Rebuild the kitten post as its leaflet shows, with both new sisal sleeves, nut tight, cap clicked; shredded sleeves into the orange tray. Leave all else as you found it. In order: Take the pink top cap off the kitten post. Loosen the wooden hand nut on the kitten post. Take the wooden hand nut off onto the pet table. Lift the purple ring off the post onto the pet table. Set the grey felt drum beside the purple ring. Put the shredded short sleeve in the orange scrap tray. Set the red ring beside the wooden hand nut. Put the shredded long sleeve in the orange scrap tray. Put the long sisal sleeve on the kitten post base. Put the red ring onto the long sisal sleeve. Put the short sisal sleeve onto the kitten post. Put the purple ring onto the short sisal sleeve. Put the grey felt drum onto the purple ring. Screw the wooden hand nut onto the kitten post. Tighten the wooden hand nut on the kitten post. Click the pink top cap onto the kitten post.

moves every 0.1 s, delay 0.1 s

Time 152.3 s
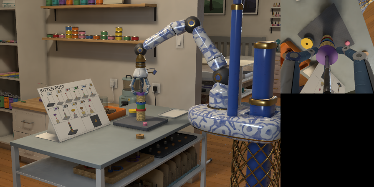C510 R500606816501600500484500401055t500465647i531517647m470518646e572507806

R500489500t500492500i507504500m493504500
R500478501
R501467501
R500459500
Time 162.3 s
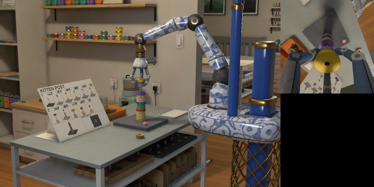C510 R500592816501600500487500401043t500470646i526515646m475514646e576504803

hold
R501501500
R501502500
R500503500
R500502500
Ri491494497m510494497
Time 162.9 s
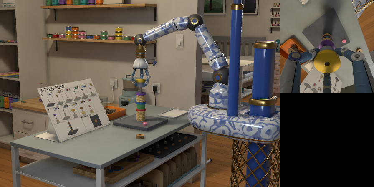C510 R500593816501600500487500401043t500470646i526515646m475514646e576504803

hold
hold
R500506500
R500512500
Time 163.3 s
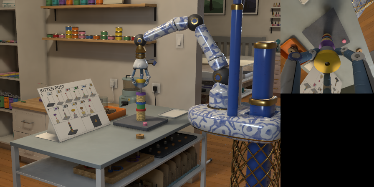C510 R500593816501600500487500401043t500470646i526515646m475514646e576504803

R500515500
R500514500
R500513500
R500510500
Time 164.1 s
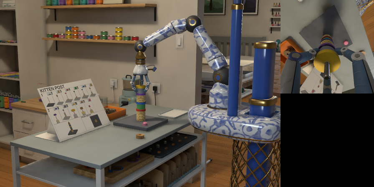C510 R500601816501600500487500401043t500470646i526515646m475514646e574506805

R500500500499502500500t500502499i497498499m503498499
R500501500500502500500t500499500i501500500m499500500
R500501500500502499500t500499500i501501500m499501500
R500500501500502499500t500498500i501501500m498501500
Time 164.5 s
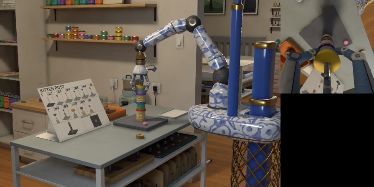C510 R500601815501600499485500401046t500469646i528515646m474515647e573506805

R500500501500502500500t500498500i502502500m498501500
R500500500500502501500t500494500i505503500m494503500
R500498500500502500500t500492500i507504500m492505500
R500489500
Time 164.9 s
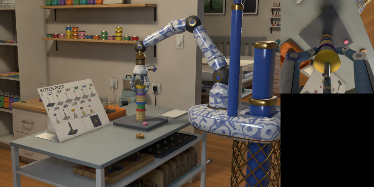C510 R500601816501600499482500402056t500463647i532518646m469518647e573506805

R500479500
R501469500
R500461499
R500457496500499500500
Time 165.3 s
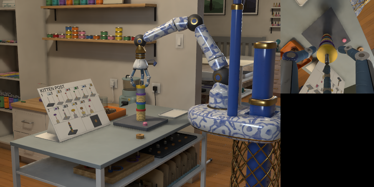C510 R500589815501600499481500402064t500460646i535520646m465520647e577503802

R500461489500497500500
R500481470500492500500
R499502452500487500500
R499522447500485500500
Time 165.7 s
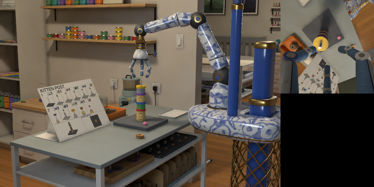C510 R500580803501600500493500400065t500460646i535520646m465520647e579501797

R499534451500486500500
R499541456499488500500
R500544458499489500500
R500545460499489501500
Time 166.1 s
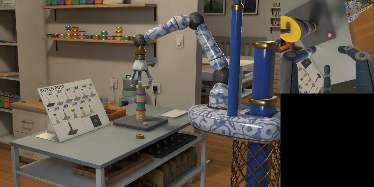C510 R500594786501600500510500400065t500460646i535520646m465520647e576502795

R500546460500489501500
R499547461500490501500
R499547461499490501500
R500547461499489501500
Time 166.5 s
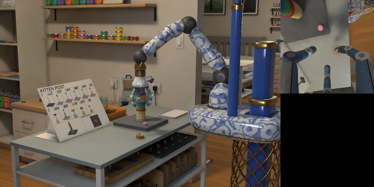C510 R499617766501600500528500404065t500460646i535520646m465520647e562509791

R500546462500489501500
R499543464500491501500
R499538468499492501500
R500529476499493501500
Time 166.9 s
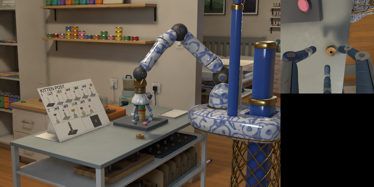C510 R500636750501600500541499409065t500460646i535520646m465520647e550519785

R500519484500496501500
R500509493500498501500
R499502498
hold
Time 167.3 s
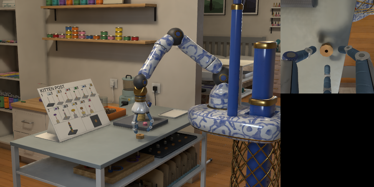C510 R499642746500600500545500411065t500460646i535520646m465520647e547522782

hold
R500508501t500502500i498499500m502499500
R500516502t500503499i495498499m505497499
R499519501t500502500i498499500m502499500
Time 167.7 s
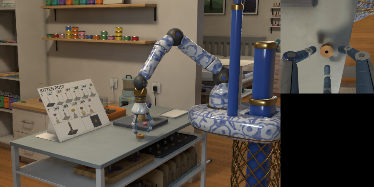C510 R499645746500600500545500411062t500461646i534519646m466520647e545524781

R499516501t500504499i495498499m505497499
R500510500t500500501i501501501m499501501
R500503500m499501500
hold
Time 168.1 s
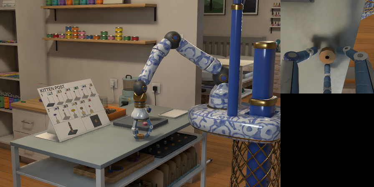C510 R499650746500600500545500411059t500462647i532519647m468519647e543527781

Rt500499500
Rt500503500i497498500m503498500
R501500500500501500500t500506500i495497500m504497500
R501500500500502500500
R500500500500502500500t500505500i495497500m504497500
R500500500500502500500t500506500i495497500m504498500
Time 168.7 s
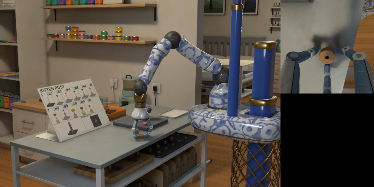C510 R499650746500600500544500410050t500467647i529517647m471517646e543527780

R500500500500502499500t500506500i495497500m504498500
R500500500500502500500t500505500i495497500m504498500
R500500500500502500500t500506500i495497500m504498500
R500500500500502500500t500502499i498499499m501499500
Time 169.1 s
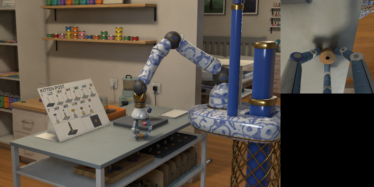C510 R499650746500600500541500409040t500473647i524514647m474515647e543527780

R500500500500502500500t500506498i493496497m506496498
R500499500500502500500t500509496i488493494m512493495
R500492500t500512495i485491493m515491493
R500483501i486492494
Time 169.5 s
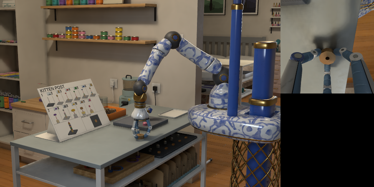C510 R499649746500600500538500408038t500474647i523513646m475515646e544526780

R500472503m514492494
R501463507500502500500t500510496
R501458515500504500500t500509496i488494495m512492495
R501456523500506499500t500510496i487493494m513491494
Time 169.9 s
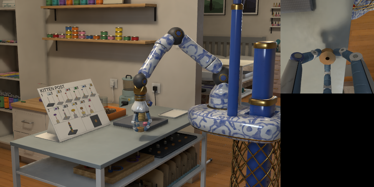C510 R499638748500600500537500407037t500475646i523513646m476515646e549520782

R500457531500508499500
R500460535500510499500
R501461537500510499500i487493495
R501460537500510500500
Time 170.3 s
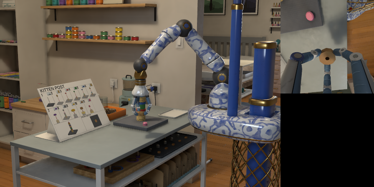C510 R499620760500600499526500403037t500474646i522513646m475514646e560510789

R501460537500510500500
R500460537501510499500
R500460537501510499500
R501461537500510499500
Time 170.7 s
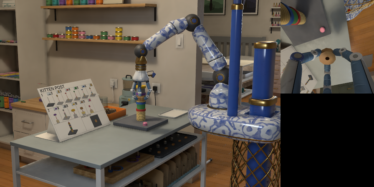C510 R500602776500600500511500401037t500474646i522513646m475514646e571504793

R501461537500510499500
R500461537500510499500
R500463538501510500500
R501468539501509500500
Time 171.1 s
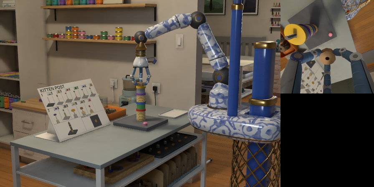C510 R500585792500600499496499400037t500474646i522513646m475514646e578500795

R501480540500505499500
R500492540500503499500
R500500533
R501502524t500507498i491496497m509493496
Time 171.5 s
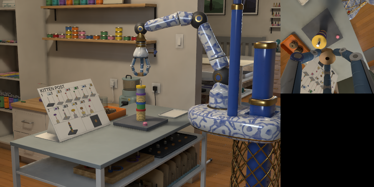C510 R500576811500600499487499401037t500474646i522513646m475514646e580501799

R500501513
hold
R500500500
hold
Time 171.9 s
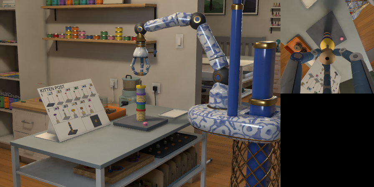C510 R500576816501600500487500401038t500474647i522513646m475514646e579502801

R500501500
R500506500501500501500
R500511500
R501513499501500501500
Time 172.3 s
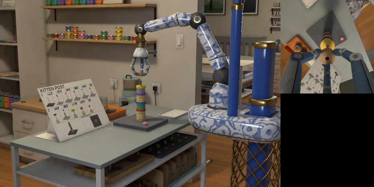C510 R500578816500600501487501401038t500474647i522513646m475514646e579502800

R501512499
R500507500
R500502500
hold
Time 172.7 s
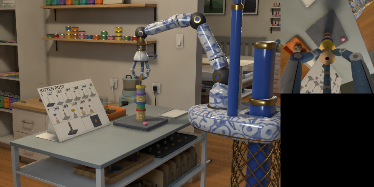C510 R500582816499600501487501401038t500474647i522513646m475514646e579502801

hold
R500500500
R500502500
R500504500
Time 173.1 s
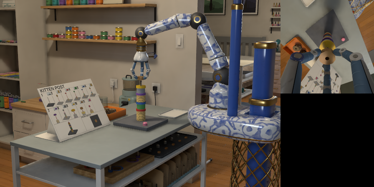C510 R500582816499600501487501401038t500474647i522513646m475514646e579502801

R500505500
R500505500
R500505500
R500498500i492496497m510494496
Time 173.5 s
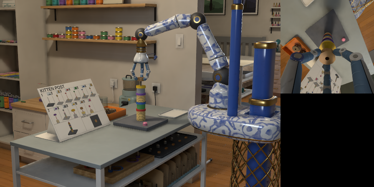C510 R500585816499600501487501401038t500474647i522513646m475514646e579502801

hold
hold
hold
hold
hold
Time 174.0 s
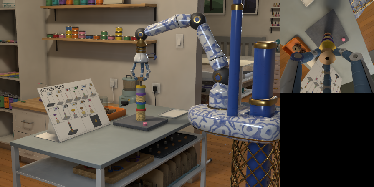C510 R500584816499600501487501401038t500474647i522513646m475514646e579502801

R500495500
R500489500
R500485499
R500484500
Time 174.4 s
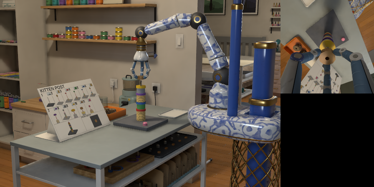C510 R500581816499600501487501401038t500474647i522513646m475514646e579501800

R501486500
R501488500
R500493500
hold
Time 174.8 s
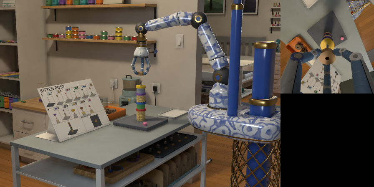C510 R501575816499600501487501401038t500474647i522513646m475514646e580501799

hold
hold
R500507500
R500514500
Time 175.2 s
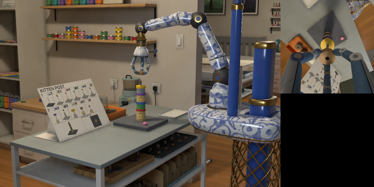C510 R500576816499600501487501401038t500474647i522513646m475514646e580501800

R499517500
R500515500
R500509500
Rt499508497i493496498
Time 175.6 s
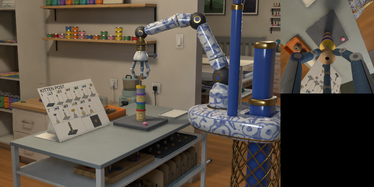C510 R500582816499600501487501401038t500474647i522513646m475514646e579502800

hold
hold
R500501500
R500503501
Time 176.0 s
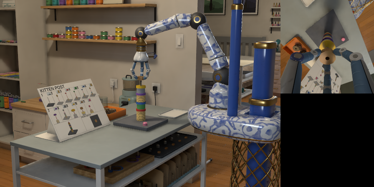C510 R500583816499600501487501401038t500474646i523513647m475514646e579502800

R500504501
R500504501
R501505500
R500506500t500509497i491496497m510492496
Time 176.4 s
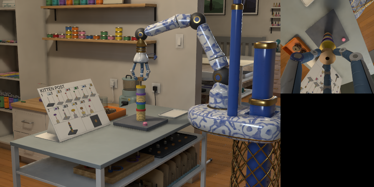C510 R500585816499600501487501401038t500474646i523513647m476515646e579502801

R500497500t500508497i492496497
R500494500
hold
hold
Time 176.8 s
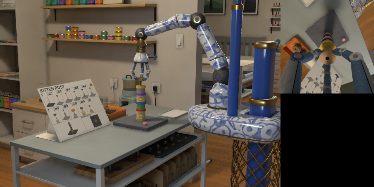C510 R500584816499600501487501401038t500474646i523513647m476514646e579502801

hold
hold
R500494500
R500488500
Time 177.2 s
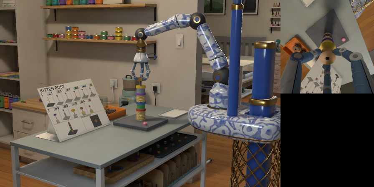C510 R500583816499600501487501401038t500474646i523513647m476514646e579502801

R501485500
R501485500
R500486499
R500488499
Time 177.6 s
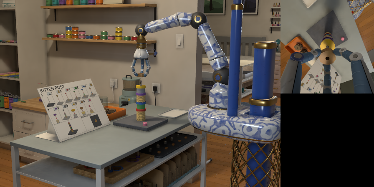C510 R500577816499600501487501401038t500474646i523513647m476514646e580501800

R500493500
hold
hold
hold
R500507500
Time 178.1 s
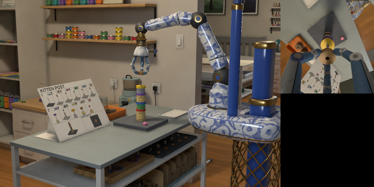C510 R500575816499600501487501401038t500474646i523513647m476514646e580501799

R499514500500500499500i492497497
R499517500499500499500
R500516500499500499500
R501509501
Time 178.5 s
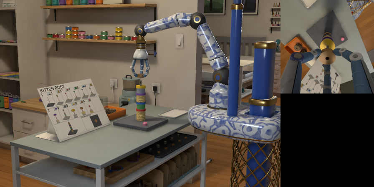C510 R500580816500600501487501401038t500474646i523513646m475514646e579502800

hold
R500500500
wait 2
R500502500
R500504500
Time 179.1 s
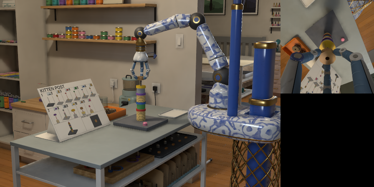C510 R500582816501600500487500401038t500474646i523513646m475514646e578502801

R500505500
R501505500
R500505500
R499498500
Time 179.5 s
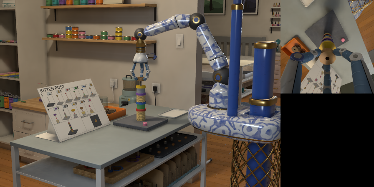C510 R500585816501600500487500401038t500474646i523513646m475514646e578503801

R500495500
R500497500
hold
hold
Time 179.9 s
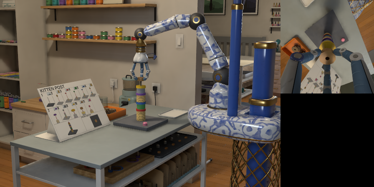C510 R500584816501600500487500401038t500474646i523514646m475514646e578502801

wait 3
R501500500
R501501500
R500502500
R500503500
R500504500
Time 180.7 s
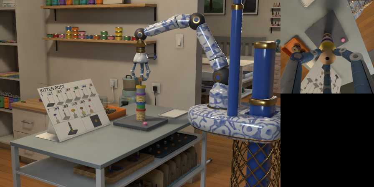C510 R500585816501600500487500401038t500474646i523514646m475514646e578502801

R500504500
R500504500
R500505500
R500505500
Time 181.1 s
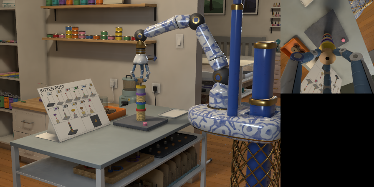C510 R500586816501600500487500401038t500474646i523514646m475514646e577503802

R500505500
R500505500
R500505500
R500504500
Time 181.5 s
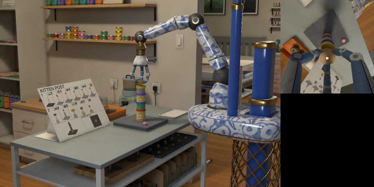C510 R500589816501600500487500401038t500474646i523514646m475514646e577503802

R500504500
R500504500
R500502500
R500500500t499510497i491495497m512491495
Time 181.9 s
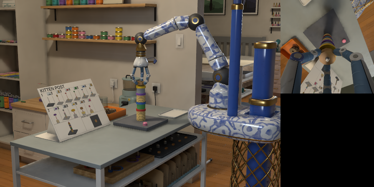C510 R500590816501600500487500401038t500474646i523513646m475514646e577503802

hold
R500500500
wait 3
R500500500500524500500t499508497i493497498m511492496
R500500499500549500500
R500500499500558500500i492497498
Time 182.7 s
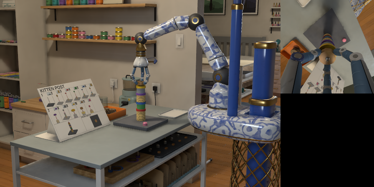C510 R500590816501600500463501407038t500474646i523513647m476515646e576503800

R500501499500558500500t499510497i490496497m512491495
R500501499501558500500t499511496i488495496m513490494
R500500499501559500500
R500500499500559500500m514489493
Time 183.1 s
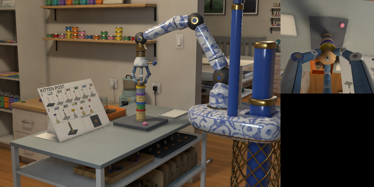C510 R501590816501600500409501459037t500474647i523513647m476514646e576502797

R500501500500558500500m513489494
R500501500501558500500m513490494
R500500500501559500500
R500501500501559500500
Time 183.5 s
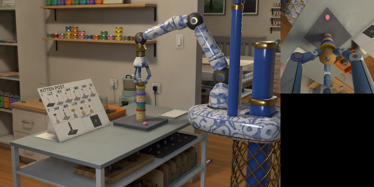C510 R500590816501600500410501544037t500474646i523513647m476514646e574502794

R500501500501558500500
R500501500501559500500
R500501500500559500500
R500501500500559500500
